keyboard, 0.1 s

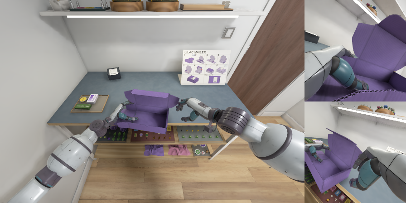R 168 490 395, -38 88 27, -31 -40 86, 38, tips 21 29 153, 30 88 155, 6 88 154. L -123 599 502, 90 38 23, 6 42 -91, 90, tips 37 -4 154, 30 -115 155, 6 -115 155. Base. Head 0 45. Camera 1446, 0 71 71, 100 0 0

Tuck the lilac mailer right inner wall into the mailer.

R> a5 f1 s1 i2 q2 l3 z4 thumb 1 3 0 index 0 -2 0 middle 0 -2 0 L> z4
